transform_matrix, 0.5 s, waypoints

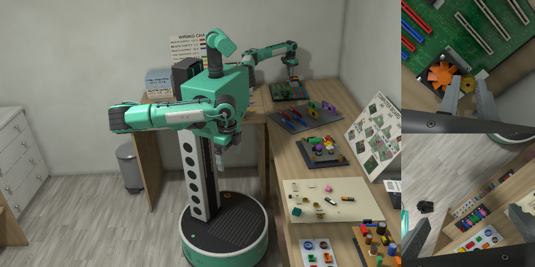R 382 -453 359, 0 0 -100, 0 100 0, 110. L 53 959 104, 0 0 -100, -92 39 0, 22. Base. Camera 935 -1310 1085, -53 68 -51, 82 56 -11
right matrix: -1.000 0.001 -0.002 0.382 0.001 1.000 0.000 -0.453 0.002 0.000 -1.000 0.359; gripper: 0.110
left matrix: -0.387 -0.922 0.003 0.053 -0.922 0.387 0.000 0.959 -0.001 -0.002 -1.000 0.104; gripper: 0.022
base: 0.000 0.000 0.000

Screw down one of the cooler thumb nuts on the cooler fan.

right matrix: -1.000 0.001 -0.002 0.382 0.001 1.000 0.001 -0.453 0.002 0.001 -1.000 0.359
left matrix: -1.000 -0.017 0.003 0.053 -0.017 1.000 0.005 0.959 -0.004 0.005 -1.000 0.103; gripper: 0.016
